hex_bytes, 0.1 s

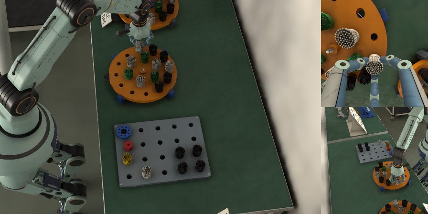R -48 1561 1292, 1 100 1, 13 -1 99, 28, tips 0 -23 145, 21 10 145, -17 10 144. Base. Camera 1649, 2 85 53, 100 -3 0

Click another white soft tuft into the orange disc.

7FF800836800800800ED08008237E67D37F37D081C7E17D6800800800
